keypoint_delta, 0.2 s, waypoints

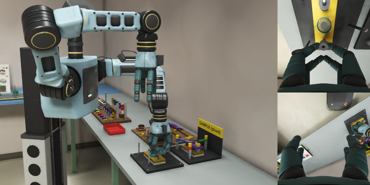R 24 185 892, 0 100 0, 16 0 99, 112, tips 19 -66 131, 19 66 131, -19 66 131, -19 -66 131. L 96 493 1155, 3 99 -10, 92 1 39, 16, tips 19 15 131, 19 -17 131, -19 -6 128, -19 6 128. Base. Camera 566, 0 20 98, 100 -1 0

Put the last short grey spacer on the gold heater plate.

R500500500500500500500500500 L500524499487501495514501506t500489496i500519492m500506497r500494497 B500500500
